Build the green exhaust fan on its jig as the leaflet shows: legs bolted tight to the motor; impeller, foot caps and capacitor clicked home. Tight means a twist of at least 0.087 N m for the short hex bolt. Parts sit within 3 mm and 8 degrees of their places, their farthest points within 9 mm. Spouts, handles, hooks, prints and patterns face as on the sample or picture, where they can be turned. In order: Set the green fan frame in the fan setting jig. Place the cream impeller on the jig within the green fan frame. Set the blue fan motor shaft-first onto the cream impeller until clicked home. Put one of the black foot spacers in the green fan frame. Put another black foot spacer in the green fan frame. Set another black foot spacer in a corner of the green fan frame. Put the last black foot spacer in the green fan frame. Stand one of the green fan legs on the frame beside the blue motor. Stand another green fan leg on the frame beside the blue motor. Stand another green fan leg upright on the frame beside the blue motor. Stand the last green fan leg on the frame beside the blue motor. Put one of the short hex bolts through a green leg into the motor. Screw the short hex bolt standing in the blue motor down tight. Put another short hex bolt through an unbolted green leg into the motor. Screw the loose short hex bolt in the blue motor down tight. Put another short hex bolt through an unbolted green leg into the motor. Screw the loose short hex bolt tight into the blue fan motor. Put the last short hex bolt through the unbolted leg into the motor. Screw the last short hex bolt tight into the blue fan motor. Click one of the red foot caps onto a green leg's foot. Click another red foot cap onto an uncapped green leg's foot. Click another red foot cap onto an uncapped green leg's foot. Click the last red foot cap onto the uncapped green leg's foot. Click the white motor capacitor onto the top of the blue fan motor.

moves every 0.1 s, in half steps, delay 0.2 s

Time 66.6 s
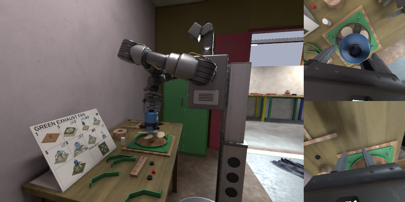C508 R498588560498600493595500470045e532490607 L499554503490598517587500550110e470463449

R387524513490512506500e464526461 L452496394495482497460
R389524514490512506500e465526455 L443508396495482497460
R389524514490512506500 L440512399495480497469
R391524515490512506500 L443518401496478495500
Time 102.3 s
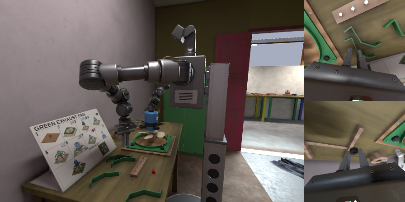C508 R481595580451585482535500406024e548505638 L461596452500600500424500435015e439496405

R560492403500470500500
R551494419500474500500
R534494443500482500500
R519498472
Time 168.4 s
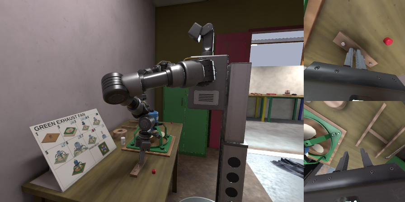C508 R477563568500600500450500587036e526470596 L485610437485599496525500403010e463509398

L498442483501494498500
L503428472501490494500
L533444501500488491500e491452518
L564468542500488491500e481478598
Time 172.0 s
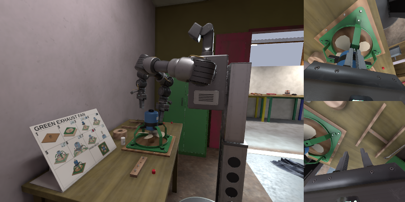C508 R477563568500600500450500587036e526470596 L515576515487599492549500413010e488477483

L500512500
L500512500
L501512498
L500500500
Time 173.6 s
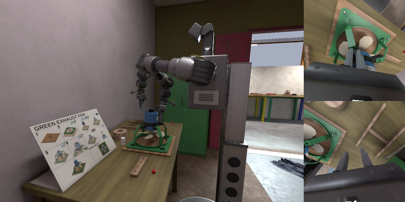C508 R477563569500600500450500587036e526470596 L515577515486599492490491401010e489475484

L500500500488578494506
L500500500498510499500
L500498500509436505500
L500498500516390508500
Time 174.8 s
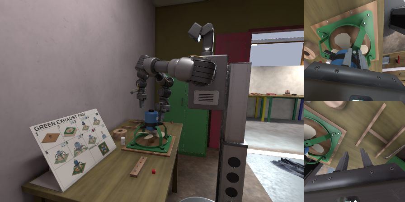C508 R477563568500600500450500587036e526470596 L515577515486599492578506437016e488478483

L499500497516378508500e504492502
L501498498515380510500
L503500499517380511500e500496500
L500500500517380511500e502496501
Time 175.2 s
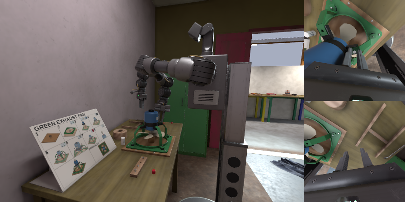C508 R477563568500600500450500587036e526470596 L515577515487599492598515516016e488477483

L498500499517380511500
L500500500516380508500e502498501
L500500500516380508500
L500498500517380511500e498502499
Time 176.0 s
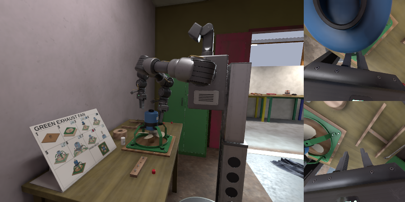C508 R477563568500600500450500587036e526470596 L515577515486599492473504596016e488478483

L501502498516378508500e504496502
L500502500517380511500
L500502500515380510500
L500500500516380508500e500502500
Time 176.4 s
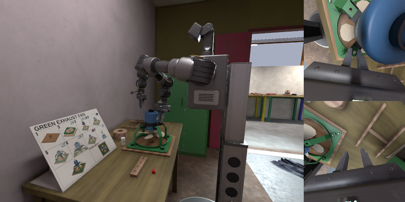C508 R477563568500600500450500587036e526470596 L515577515487599492411491545016e488477483

L500500500516388508492
L500498500510428507500e502490501
L501500498
hold
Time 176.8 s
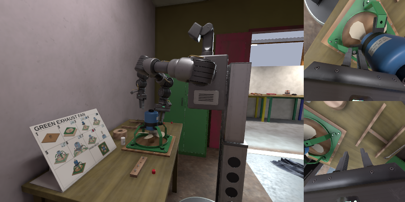C508 R477563568500600500450500587036e526470596 L515578515486599492404485476016e488478483

L500500500500502500500
hold
hold
hold
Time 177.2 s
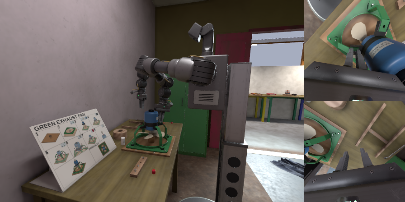C508 R477563568500600500450500587036e526470596 L515578515486599492408484464009e488478483

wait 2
L501500498493546496500
L501500498488592492500
L500500500485616490500
L500500500484618492500e514474507
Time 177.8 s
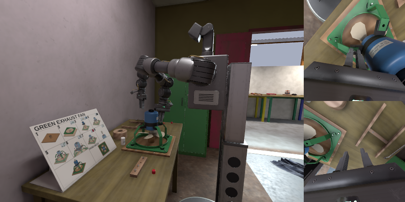C508 R477563568500600500450500587036e526470596 L515578515486599492405485474009e488478483

L500500500484620492500
L500500500482622491500e502494501
L500500500482620491500
L500500500482620491500
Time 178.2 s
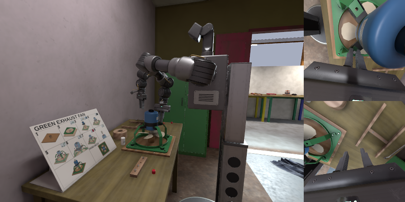C508 R477563568500600500450500587036e526470596 L515578515486599493415492552009e490473484

L500500500484620492500e496502498
L501500498485620490500
L500500500483618489500
L500500500482620491500e498500499
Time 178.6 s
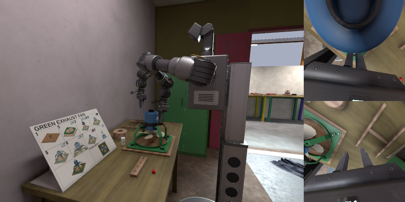C508 R477563568500600500450500587036e526470596 L515578515486599492481505598009e491473484

L500500500484620492500
L501500498484620492500e495506497
L501500498482618491500e499504502
L501500498482620491500
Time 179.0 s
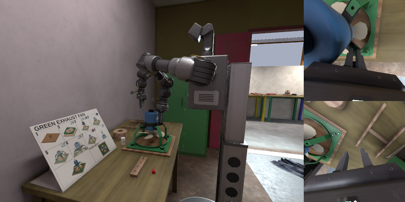C508 R477563568500600500450500587036e526470596 L515578515486599492559514579009e490474484

L500500500482620491500e498498499
L500500500483620489500e498506499
L500500500483620489500
L500500500485620490500e502500501
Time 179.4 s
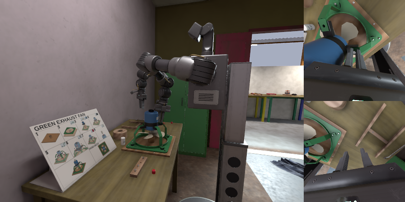C508 R477563568500600500450500587036e526470596 L515578515486599492599515509009e490474484

L500500500484620492500e500502500
L500500500484620492500
L500500500482618491500e500496500
L500500500483620489500e498502499
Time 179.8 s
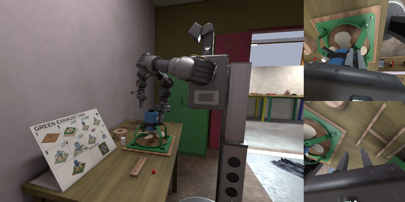C508 R477563568500600500450500587036e526470596 L515578515486599492573505432009e490474484

L500500500483620489500
L500500500485620490500
L500500500484620492500
L500500500486604493507
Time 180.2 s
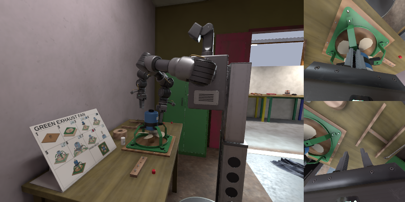C508 R477563568500600500450500587036e526470596 L515578515486599492510493401009e490474484

L500498500495528497500
L500498500507442504500
L500498500513392509500
L500498500515380510500
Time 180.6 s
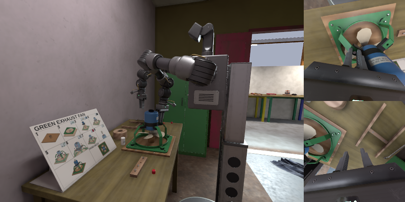C508 R477563568500600500450500587036e526470596 L515578515486599492442486420016e492470485

L500498500517380511500
L501498498517380511500
L501498498517380511500
L500500500516378508500
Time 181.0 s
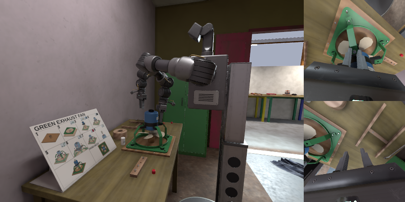C508 R477563568500600500450500587036e526470596 L515577515486599492506493400016e490475484

L500500500518378509500e498508499
L500500500518380509500e504496502
L500498500517382511500
L501500498515380510500e500496500
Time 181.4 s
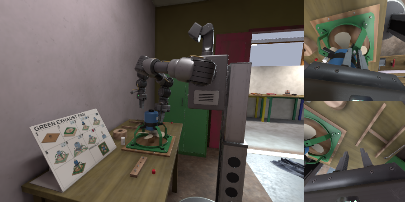C508 R477563568500600500450500587036e526470596 L515577515487599492584507446016e488479483

L501500498516380508500e504494502
L500500500517380511500
L500500500517380511500e500500500
L500500500516380508500e504498502
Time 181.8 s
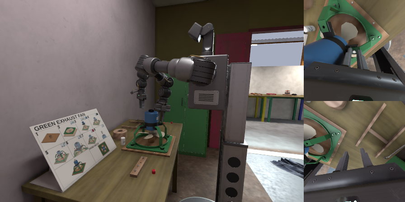C508 R477563568500600500450500587036e526470596 L515577515486599492595515526016e488477483

L500498500516382508500
L500500500517380511500e495504497
L501502498517380511500e500496500
L501500498517378511500
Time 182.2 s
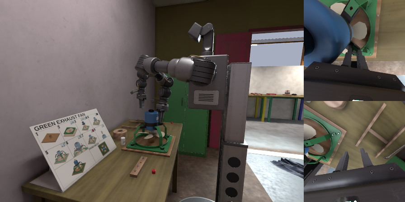C508 R477563568500600500450500587036e526470596 L515577515487599492545513589016e488478483

L500498500516378508500e500504500
L500500500516380508500e504494502
L498500499516380508500
L501502498517380511500e498502499
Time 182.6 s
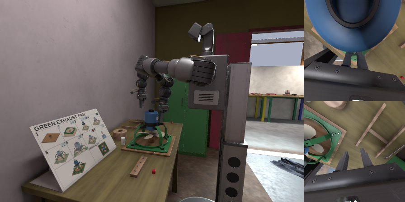C508 R477563568500600500450500587036e526470596 L515577515486599492464502593016e488478483

L500502500517380511500e502494501
L500502500517380511500
L500500500516380508500e496510498
L500500500516388508492
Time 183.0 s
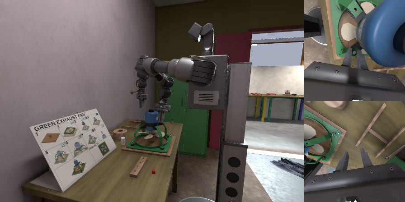C508 R477563568500600500450500587036e526470596 L515577515486599492411491545016e488478483

L500500500511426506500
L501500498504472502500
hold
hold
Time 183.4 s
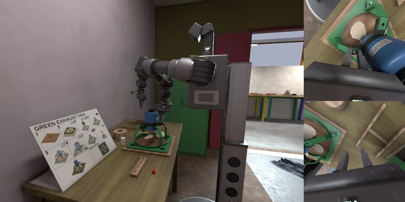C508 R477563568500600500450500587036e526470596 L515578515486599492407484466014e487480483

hold
hold
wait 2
L500500500493546496500
L500500500488592494500
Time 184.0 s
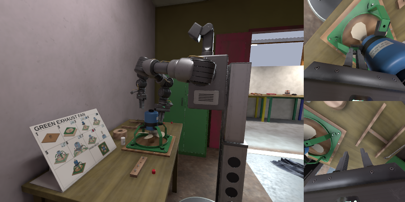C508 R477563569500600500450500587036e526470596 L515578515487599492408485464010e487480483

L500500500484616492500e509474505
L500500500484618492500
L500500500482620491500
L500500500482620491500
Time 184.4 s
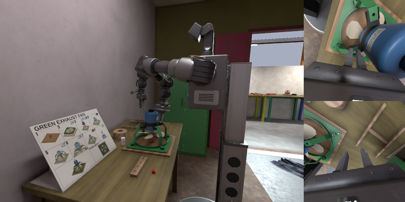C508 R477563568500600500450500587036e526470596 L515578515486599492401487503010e488478483

L500500500485620490500
L500500500485620490500e502498501
L498500499485618490500
L498500499482620491500e498500499
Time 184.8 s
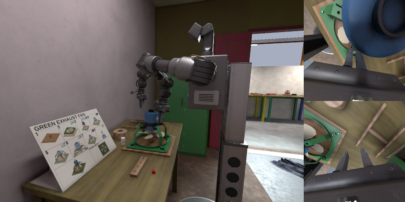C508 R477563568500600500450500587036e526470596 L515578515486599492443499582010e490474484

L498500499482620491500e498502499
L500500500482620491500
L500500500484618492500e498500499
L500500500484620492500e498502499
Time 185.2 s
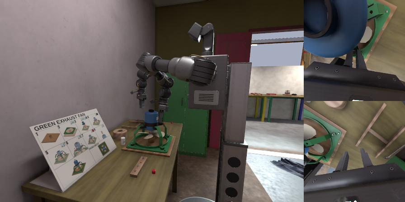C508 R477563568500600500450500587036e526470596 L515578515486599492512509599010e490474484

L500500500482620491500
L500500500482620491500e500496500
L500502500482618491500e499504502
L500502500485618490500
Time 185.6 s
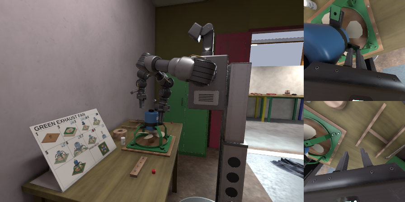C508 R477563568500600500450500587036e526470596 L515578515486599492586516548010e490474484

L500502500485620490500e496506498
L498502499484620492500
L499502497482620491500
L499500497482620491500e498504499
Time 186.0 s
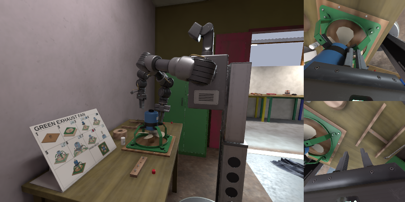C508 R477563568500600500450500587036e526470596 L515578515486599492597512478010e490474484

L500500500482618491500
L500502500485620490500
L500500500485620490500e498504499
L500500500483620489500
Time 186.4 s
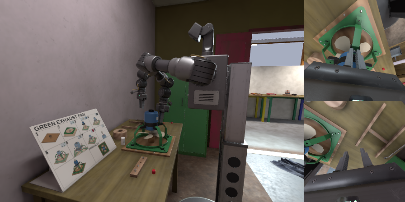C508 R477563569500600500450500587036e526470596 L515578515486599492550500413009e490474484

L500500500482618491500
L500500500484606492507
L501500498496528498500
L500498500507444504500
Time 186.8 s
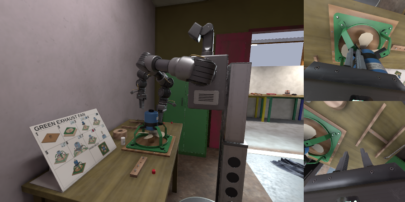C508 R477563568500600500450500587036e526470596 L515578515487599492460487409009e491473484

L500498500513392509500
L500498500515380510500
L501498498517380511500
L500498500517380511500
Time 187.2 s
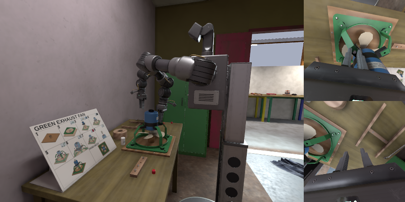C508 R477563568500600500450500587036e526470596 L515578515487599492466488407016e490474484

L500498500518382509500e496510498
L500498500518380509500e502500501
L501500498516380508500
L501500498515380510500e496508498
